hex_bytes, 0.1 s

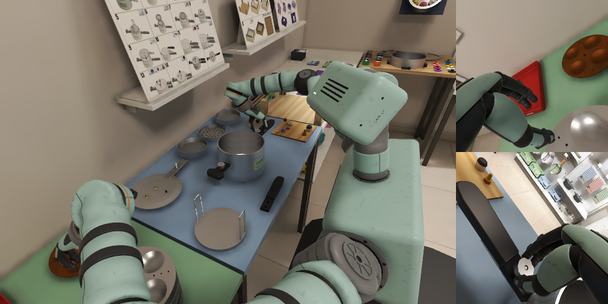R 101 574 1003, 0 100 0, 95 0 -32, 20, tips 11 21 104, 20 53 105, 5 53 105. L -310 469 316, 0 100 0, 100 0 -7, 44, tips 12 -11 105, 17 -67 105, 3 -68 105. Base. Camera 685, -3 56 83, 100 5 0

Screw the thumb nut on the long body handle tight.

8008008007FE805869F1B8008008008008008008008008008058047FD80080080074A800800800800800800800800800800800800
